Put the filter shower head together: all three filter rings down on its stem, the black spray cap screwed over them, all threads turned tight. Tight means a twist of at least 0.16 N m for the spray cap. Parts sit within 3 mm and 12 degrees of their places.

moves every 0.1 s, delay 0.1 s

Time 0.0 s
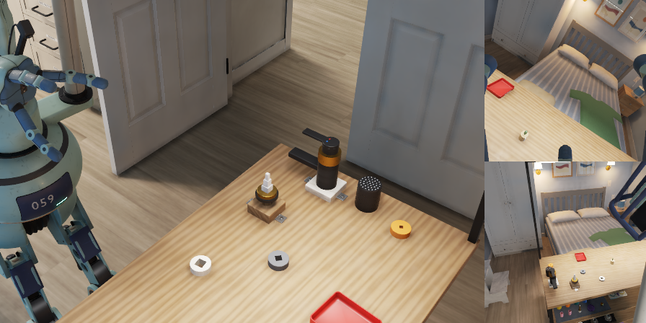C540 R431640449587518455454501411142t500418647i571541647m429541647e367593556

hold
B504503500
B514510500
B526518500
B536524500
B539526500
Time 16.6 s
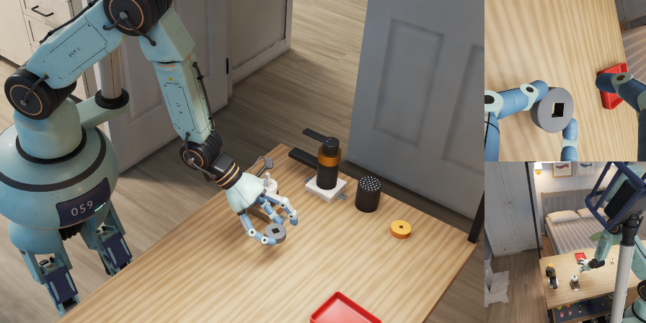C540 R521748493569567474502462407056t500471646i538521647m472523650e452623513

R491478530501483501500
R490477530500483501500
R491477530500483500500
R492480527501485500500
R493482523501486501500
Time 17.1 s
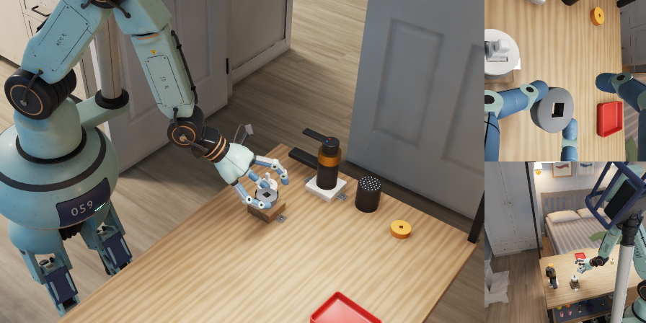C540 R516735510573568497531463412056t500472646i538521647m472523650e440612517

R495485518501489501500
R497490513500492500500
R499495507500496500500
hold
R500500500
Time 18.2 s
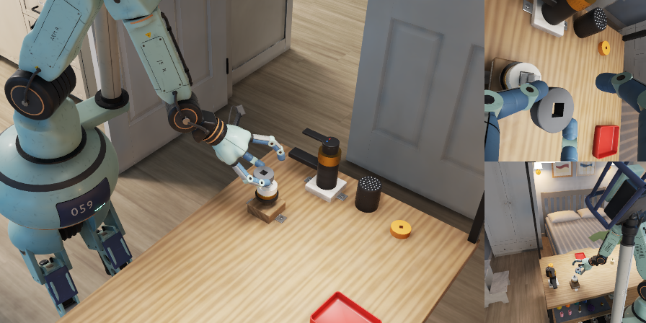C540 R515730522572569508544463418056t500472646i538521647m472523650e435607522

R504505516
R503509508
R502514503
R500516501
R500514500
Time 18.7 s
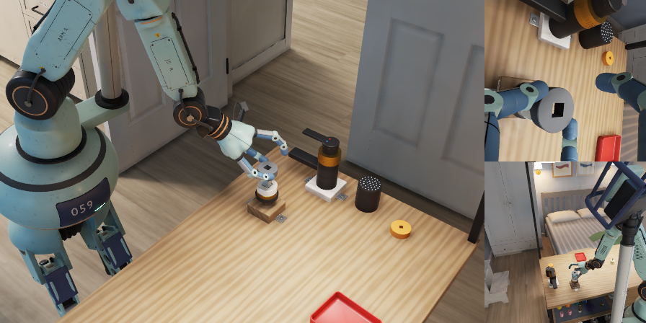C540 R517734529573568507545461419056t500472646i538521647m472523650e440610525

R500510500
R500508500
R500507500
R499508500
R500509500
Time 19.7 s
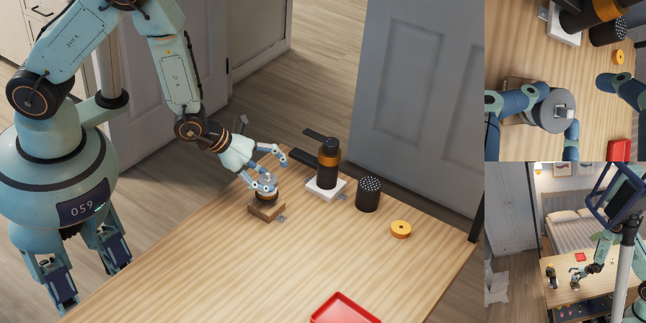C540 R517742529573568507544461419055t500473646i538521647m473525649e448616523

hold
Rt500497501m506492499
R500502500t500499500m500499500
R500501500t500498500i502501500m498501500
R500498500t500498500i504502500m495502500
R500488500t500488500i509505500m485504498
R502477499t500485500i505503500m487500497
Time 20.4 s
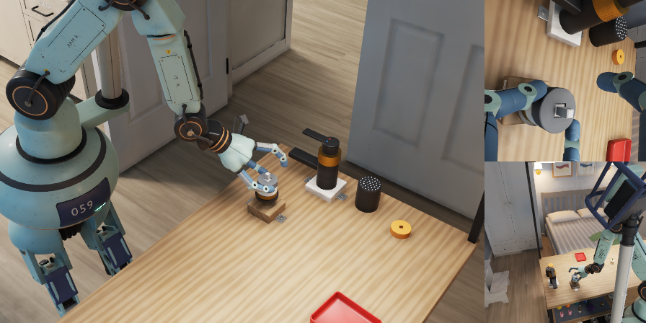C540 R517742529573568507545461419061t500470646i540523647m471527650e447616523

R513473497500499499500t500489500i501501499m492497497
R527477493t500496500i495498499m499495498
R540493490501498498500i493496500m502496500
R548508487501497497500i495497500m502497500
R551517486501497497500
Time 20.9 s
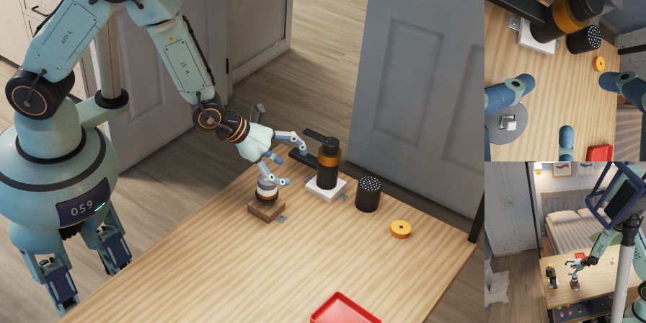C540 R531733526574567510546461420073t500457646i539523646m462523647e443612523

R551517487501498496500
R551517487501498496500m500499500
R550517486501498497500
R551517486501497497500
R551517487502497496500
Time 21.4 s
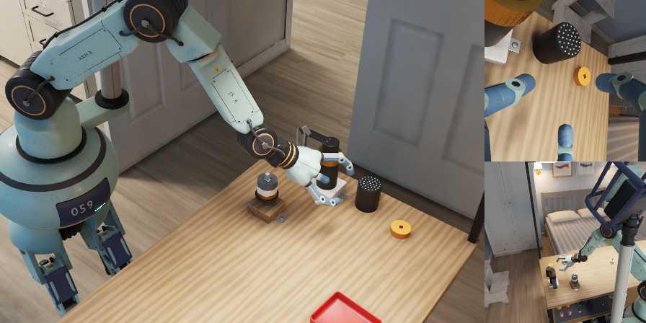C540 R558742518577563515548460422070t500457646i538522646m463522647e459629518

R551517486502498496500
R550516486501498496500
R547515487501498496500
R542514489501498497500
R533511492500498497500
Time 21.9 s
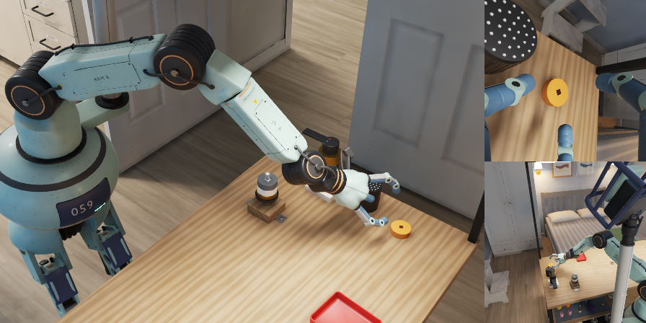C540 R585751512579558520549459423070t500457646i538522646m463522647e472653514

R523508494
R512504497
R504501500501500499500
hold
hold
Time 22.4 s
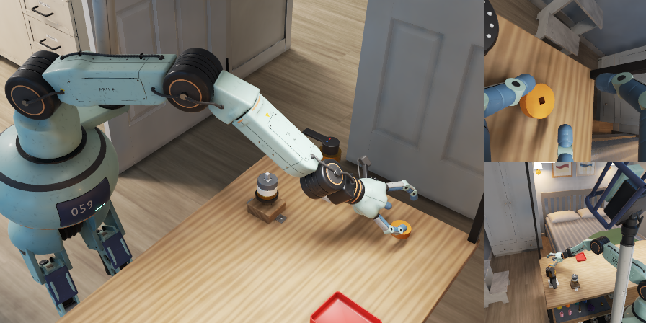C540 R593753510580556522550459424070t500457646i538522646m463522647e475666513

R505508500
R509515501
R510520502
R508519501
R505516501
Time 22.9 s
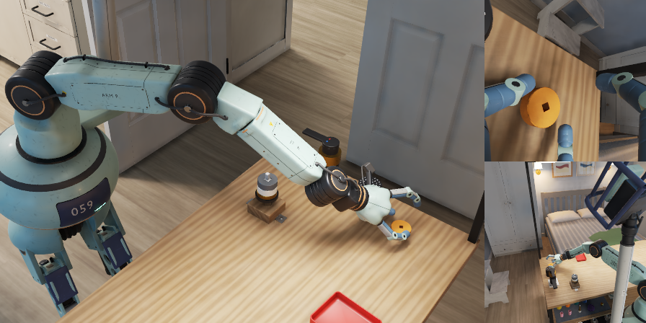C540 R597760510580556522550459424070t500457646i538522646m463522647e477674513

R503510500
R501505500
hold
hold
Rt500510500m508495500
Rt500511500m512493500
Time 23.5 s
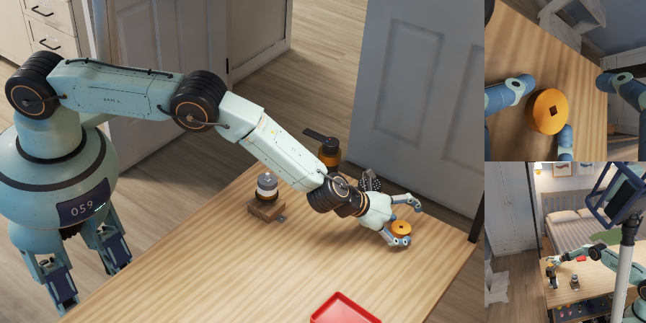C540 R598764510580556522550459424070t500457646i538522646m463522647e478680513

Rm512493500
Rm512493500
Rt500506500m512492499
Rt500509499m512490498
Rt500513498m511489497
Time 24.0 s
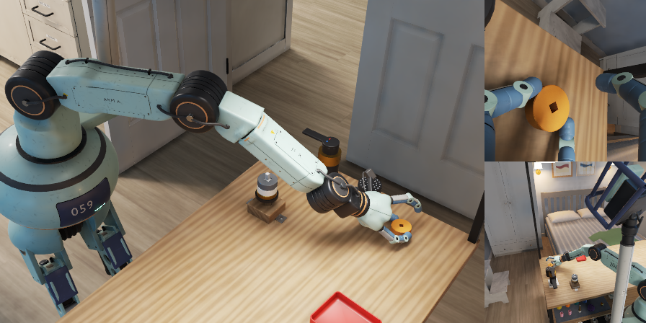C540 R598764510580556522550459424058t500464647i538522646m473518648e478680513

Rt500516497
Rt500517495
Rt500518493
hold
hold
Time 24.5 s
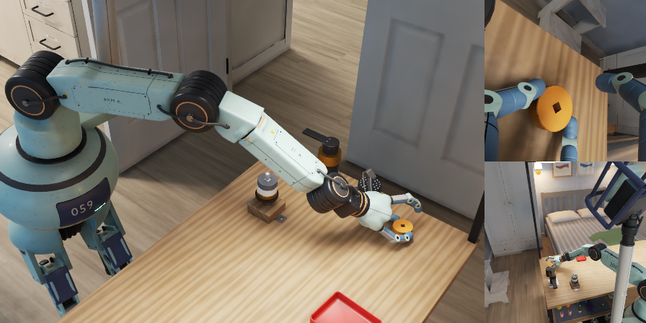C540 R598764510580556522550459424056t500469647i538522646m474522649e478680513

R499489501
R496477502500501500500
R485468505500503500500
R471465508500505500500
R461466511500507501500
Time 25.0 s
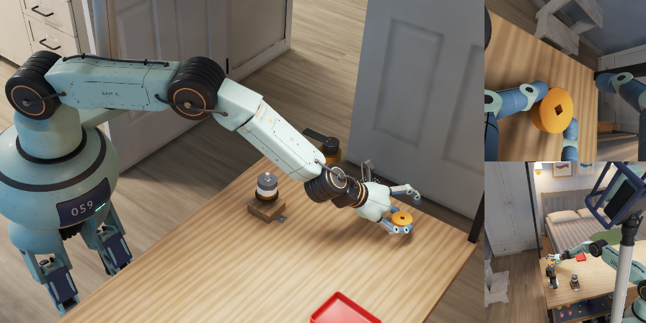C540 R595755511581556520548459423056t500471646i538522646m473523650e476668514

R457470513501508501500
R455472514501508501500
R455474514501508501500
R454475514501509501500
R454477515501510501500
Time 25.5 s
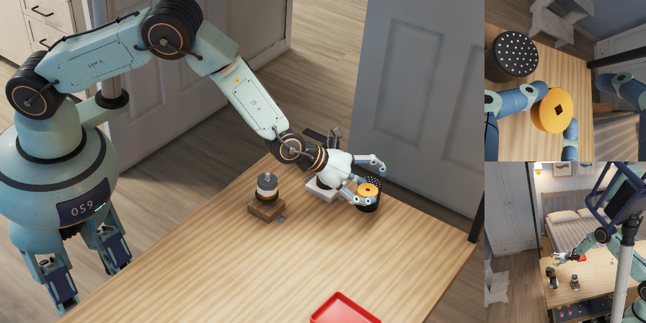C540 R573738517583555509536460416056t500472646i538522646m473523650e465637519

R453480516501511501500
R451484518501511501500
R450489519501513501500
R450493518501514501500
R454499517500514501500
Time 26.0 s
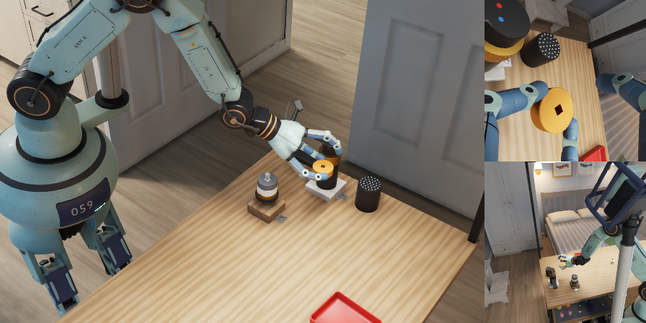C540 R546728526582556492517461409056t500472646i538522646m473523650e451618529

R460503516500513501500
R469505513501511501500
R479504509501508500500
R489502504500505500500
R497501501
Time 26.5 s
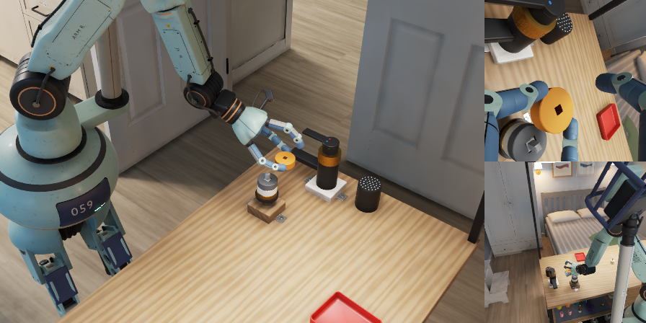C540 R527729533579557475498463407056t500472646i538522646m473523650e446612538

hold
R500500500
R499500499
R492500496499500501500
R485501492498500501500
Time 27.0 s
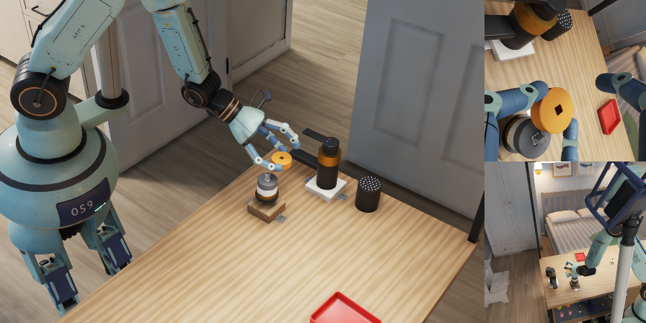C540 R525729533578557474497462407056t500472646i538522646m473523650e446612539

R482502490497501501500
R483503490497501501500
R489504493
R495506497
R499507499500501500500
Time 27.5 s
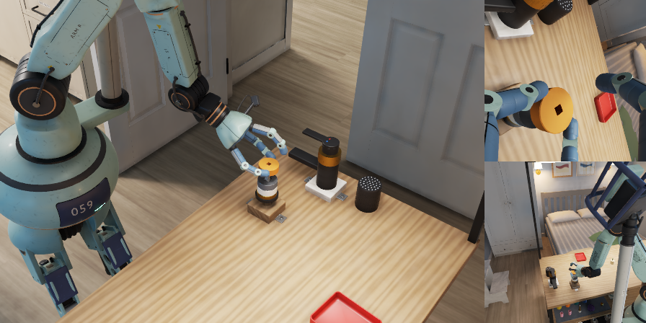C540 R517731528577557471497459409056t500472646i538522646m473523650e445612537

R500508500
R500507500
R500506500
R500507500
R500508500
